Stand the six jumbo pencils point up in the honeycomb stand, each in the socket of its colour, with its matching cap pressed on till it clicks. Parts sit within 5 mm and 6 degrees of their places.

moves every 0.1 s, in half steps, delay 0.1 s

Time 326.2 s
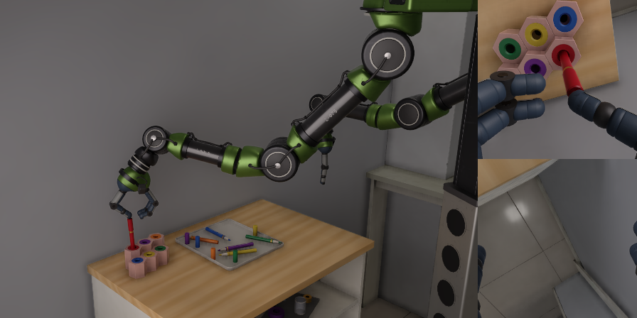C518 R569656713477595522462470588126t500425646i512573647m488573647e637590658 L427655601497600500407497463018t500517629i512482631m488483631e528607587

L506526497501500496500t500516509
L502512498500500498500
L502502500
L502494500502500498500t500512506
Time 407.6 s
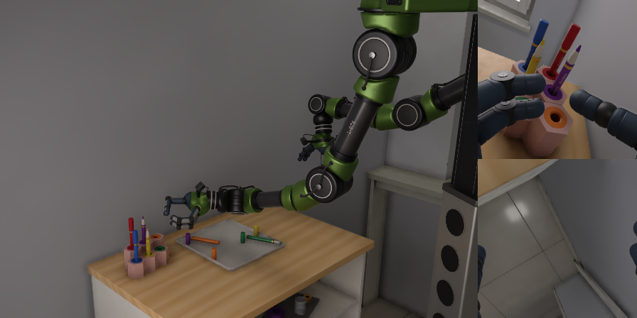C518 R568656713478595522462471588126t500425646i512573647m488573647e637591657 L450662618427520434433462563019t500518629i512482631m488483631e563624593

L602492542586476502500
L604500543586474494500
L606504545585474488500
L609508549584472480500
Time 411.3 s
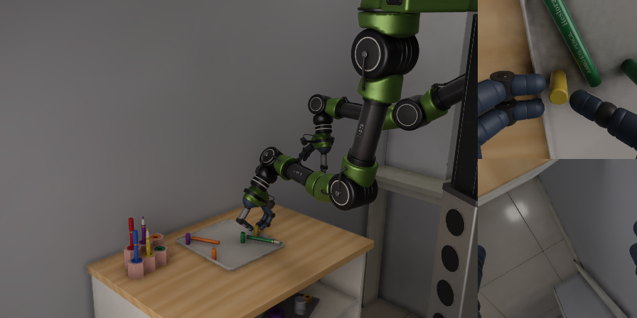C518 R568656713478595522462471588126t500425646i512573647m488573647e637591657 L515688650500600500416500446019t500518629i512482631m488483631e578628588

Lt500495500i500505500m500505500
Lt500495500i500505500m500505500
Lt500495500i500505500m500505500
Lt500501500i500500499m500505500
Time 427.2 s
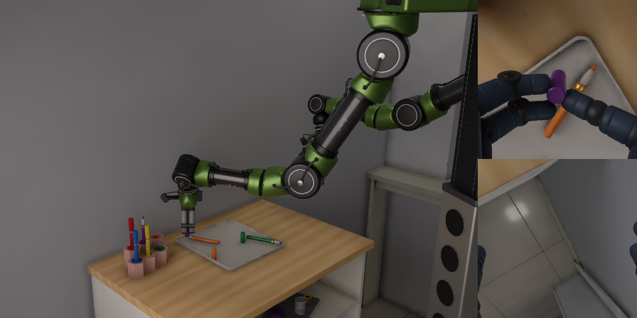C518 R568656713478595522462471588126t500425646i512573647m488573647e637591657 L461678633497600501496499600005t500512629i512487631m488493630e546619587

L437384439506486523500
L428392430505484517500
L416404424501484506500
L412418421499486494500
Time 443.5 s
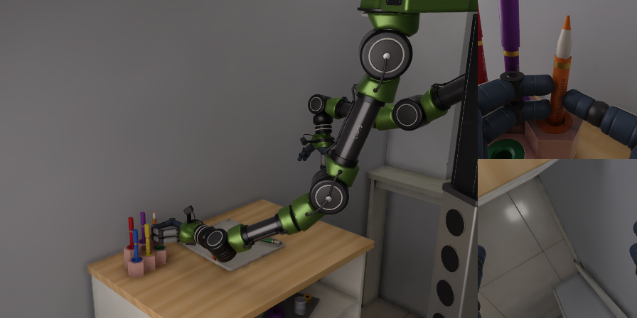C518 R568656713478595522462471588126t500425646i512573647m488573647e637591657 L437672619401500517517500599007t500513629i512489630m488489630e560625578

Lt500499500i500501500m500501500
Lt500502500i500498500m500498500
Lt500503500i500497500m500497500
Lt500504500i500496500m500496500
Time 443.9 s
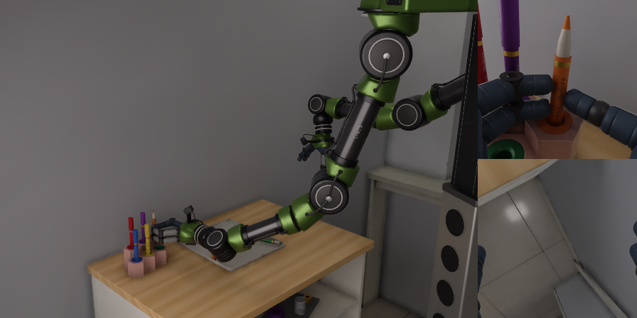C518 R568656713478595522462471588126t500425646i512573647m488573647e637591657 L437672619401500517517500599009t500514629i512488630m488488630e560625578

Lt500503500i500496500m500496500
Lt500502500i500496500
Lt500502500m500498500
hold
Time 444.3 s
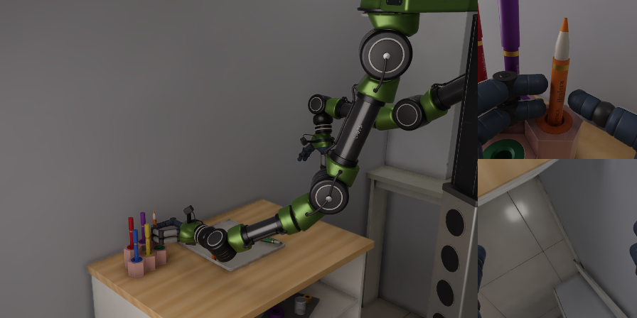C518 R568656713478595522462471588126t500425646i512573647m488573647e637591657 L437672619401500517517500599017t500517629i512484630m488484630e560625578

Lm500499500
hold
hold
hold
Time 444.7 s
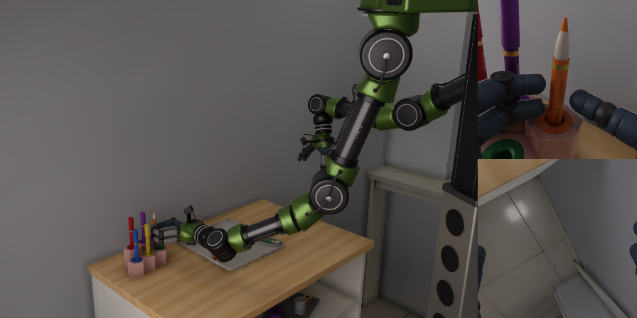C518 R568656713478595522462471588126t500425646i512573647m488573647e637591657 L437672619401500517517500599019t500519629i512482630m488483631e560625578

hold
hold
L513490495
L527482493502502500500
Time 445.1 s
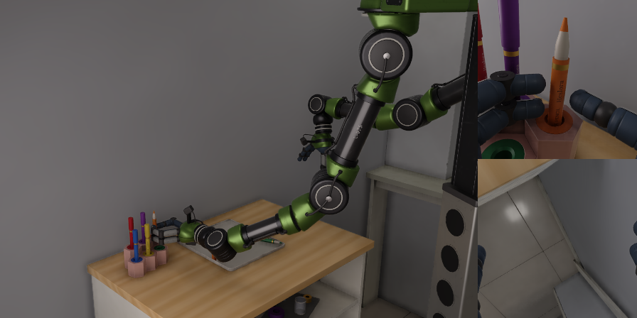C518 R568656713478595522462471588126t500425646i512573647m488573647e637591657 L437672619401500517517500599019t500519629i512482630m488483631e560625578

L551472488507508493500
L568466485511516484500
L579470487516530468500
L581482489516540454500
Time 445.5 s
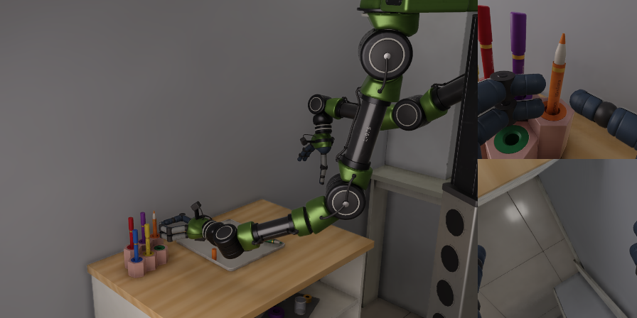C518 R568656713478595522462471588126t500425646i512573647m488573647e637591657 L445668617403505523523495597019t500519629i512482630m488483631e571628576

L580496493509544439500
L580508493496544427500
L580516493483538420500
L579520489470532416500
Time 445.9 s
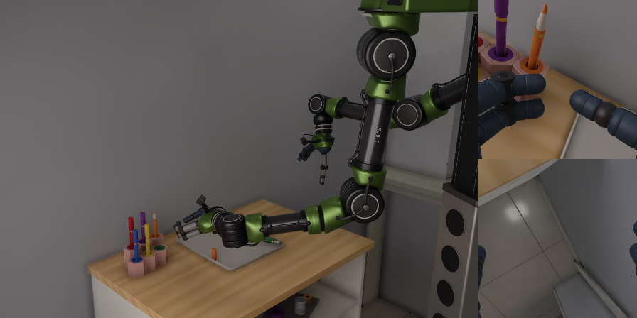C518 R568656713478595522462471588126t500425646i512573647m488573647e637590657 L459668617420537547542479588019t500519629i512482630m488483631e580629573

L578520483459522414500
L573518478451514416500
L567514475446506419500
L560510474440500422500
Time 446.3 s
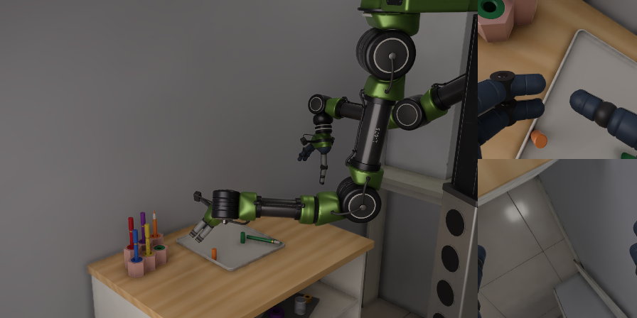C518 R568656713478595522462471588126t500425646i512573647m488573647e637590657 L474673614456580541542478588019t500519629i512482630m488483631e578629573

L554506475440494428500
L547504481441490438500
L532508488457492457500
L519514494475496476500
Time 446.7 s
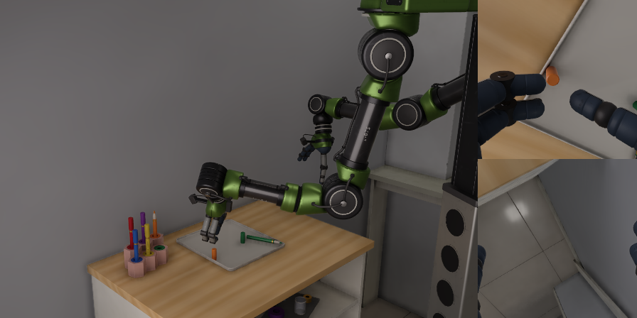C518 R568656713478595522462471588126t500425646i512573647m488573647e637590657 L483675609493599508532495595019t500519629i512482630m488483631e568628575

L509514496490498490500
hold
L502500500
hold
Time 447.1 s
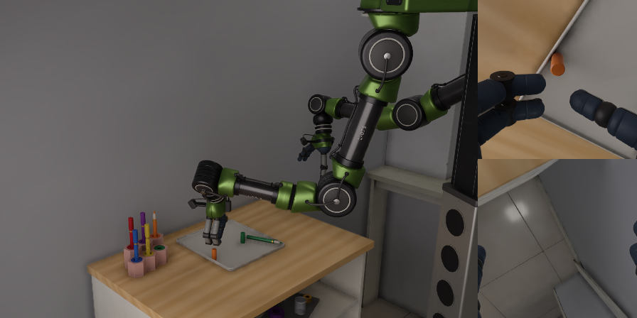C518 R568656713478595522462471588126t500425646i512573647m488573647e637591657 L485677608500600500531500595019t500519629i512482630m488483631e565627577

hold
hold
hold
L500498500
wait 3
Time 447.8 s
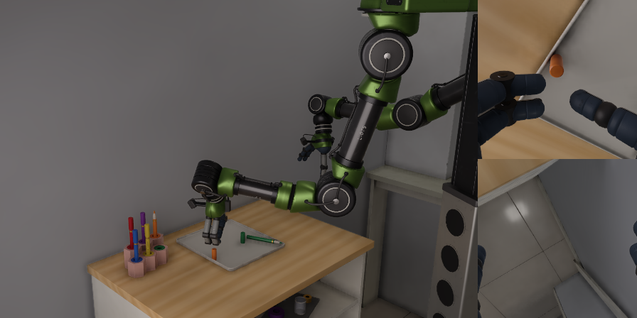C518 R568656713478595522462471588126t500425646i512573647m488573647e637591657 L485677609500600500531500595019t500519629i512482630m488483631e565627577

L502512498
L500524498
L500536498
L500538498
L502536498
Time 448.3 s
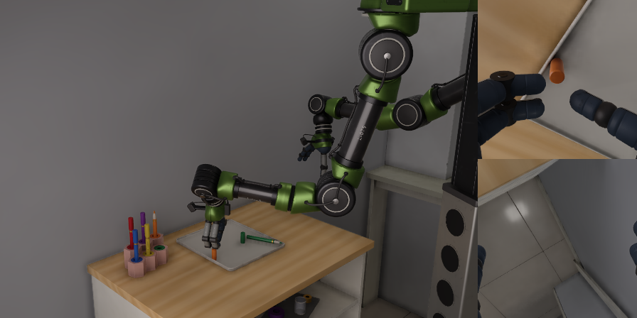C518 R568656713478595522462471588126t500425646i512573647m488573647e637591657 L484681608500600500531500595019t500519629i512482630m488483631e564627577

L504528497
L504520497
L504514499
L502506500
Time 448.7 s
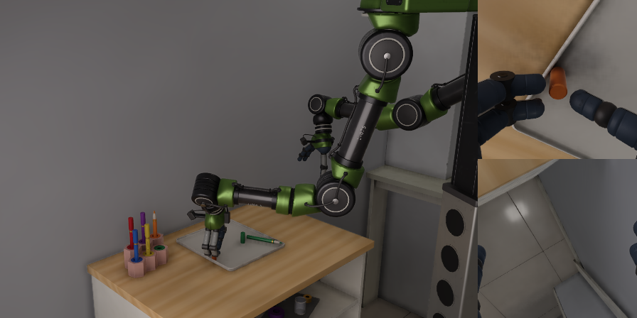C518 R568656713478595522462471588126t500425646i512573647m488573647e637591657 L484687608500600500531500595019t500519629i512482630m488483631e564627577

hold
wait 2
Lt500496500i500504500m500504500
Lt500495500i500505500m500505500
Lm500505500
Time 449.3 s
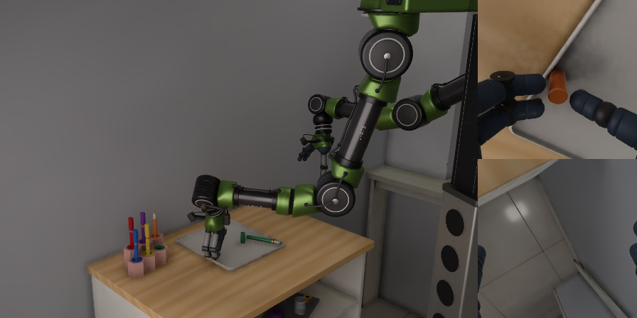C518 R568656713478595522462471588126t500425646i512573647m488573647e637591657 L484688608500600500531500595018t500518629i512483630m488483631e564627577

Lt500495500i500505500m500505500
Lt500495500i500505500m500505500
Lt500501500i500499500m500505500
Li500499499m500505500
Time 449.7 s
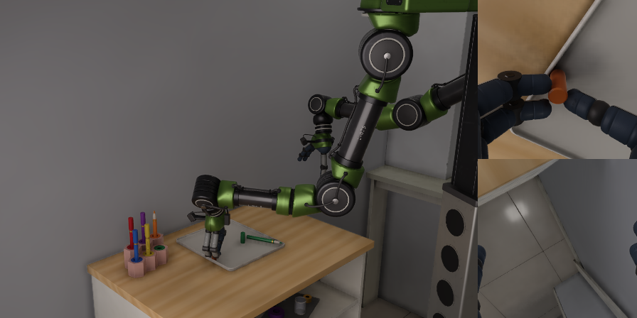C518 R568656713478595522462471588126t500425646i512573647m488573647e637591657 L484688608500600500531500595008t500513630i512487631m488489631e564627577

Lm500505500
Lt500496499i500503499m500500499
Lt500495498i500504499m500499499
hold
